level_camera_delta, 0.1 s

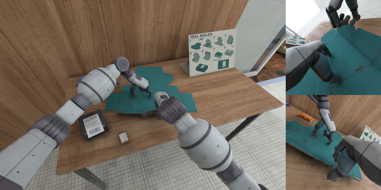R 88 589 438, 0 98 18, 2 -18 98, 8, tips 24 18 136, 29 40 104, 8 55 92. L -10 631 577, 2 100 3, -100 2 7, 59, tips 19 -5 153, 19 -114 154, 8 -55 91. Base. Head 2 48. Camera 1451, 0 74 68, 100 0 0

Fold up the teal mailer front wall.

R501492524516501500495t500505498i500500500m500500500 L498521496498502506501t503502500i503502501m500500499 B500500500
